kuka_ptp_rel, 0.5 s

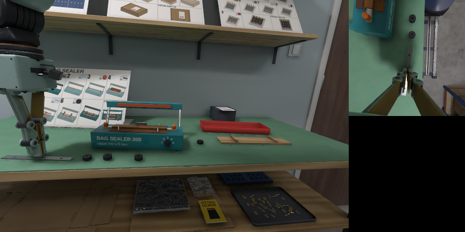R joints 24 49 82 0 49 164, 858 -365 32, 0 0 -100, 13 99 0, 3. Torso joints 25. Base. Camera 541 101 237, -14 -96 -23, -99 13 4

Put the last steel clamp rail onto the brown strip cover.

PTP_REL {A1 1.30, A2 -5.82, A3 6.28, A4 0.01, A5 -0.46, A6 -1.31}
GRIP(0.0)
